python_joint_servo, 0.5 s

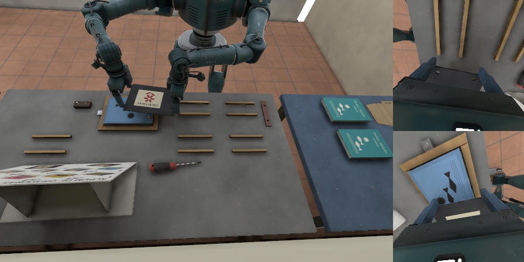R joints 81 53 -77 89 85 -97 -55, 506 -306 951, -1 0 -100, -100 -1 1, 100. L joints 87 -4 -83 61 84 -94 -25, 505 -76 951, 1 -1 -100, 100 1 1, 100. Torso joints 379. Base. Camera 1028 8 1583, -52 1 -85, -10 99 7
right.servo_j([1.422, 0.917, -1.340, 1.547, 1.487, -1.685, -0.963])
right.gripper.move(0.100)
left.servo_j([1.513, -0.071, -1.454, 1.067, 1.460, -1.639, -0.432])
left.gripper.move(0.100)
torso.move(0.379)
base.move(0.000, 0.000, 0.000)

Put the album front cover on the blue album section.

right.servo_j([1.421, 0.914, -1.336, 1.553, 1.494, -1.679, -0.955])
left.servo_j([1.512, -0.072, -1.449, 1.069, 1.464, -1.632, -0.431])
base.move(0.002, -0.082, 0.061)
